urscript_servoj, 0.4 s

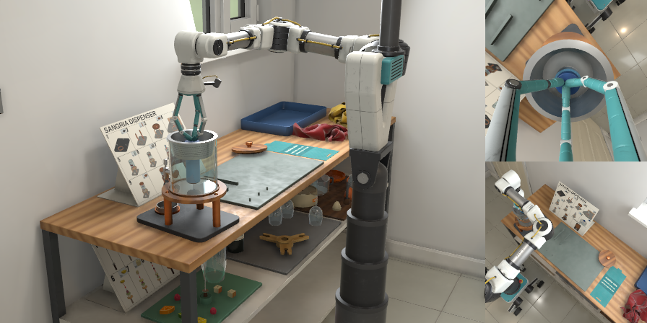R joints 97 6 -90 93 96 -91 -19, 527 130 287, 1 0 -100, -26 97 -1, 2, tips 0 -11 196, 5 2 196, -4 2 196. Torso joints 455. Base. Camera -502 1692 846, 45 -83 -32, -88 -48 -1
servoj([1.6921, 0.1073, -1.5691, 1.6190, 1.6763, -1.5878, -0.3238])
rq_move(253)
set_thumb([0.000, -0.011, 0.196])
set_index([0.005, 0.002, 0.196])
set_middle([-0.004, 0.002, 0.196])
set_torso([0.455])
set_base([0.000, 0.000, 0.0000])

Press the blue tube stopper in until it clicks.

servoj([1.7034, 0.1150, -1.5487, 1.6257, 1.6982, -1.6020, -0.3241])
rq_move(177)
set_thumb([0.000, -0.035, 0.200])
set_index([0.030, 0.017, 0.200])
set_middle([-0.030, 0.017, 0.200])
set_base([0.000, 0.001, 0.0005])
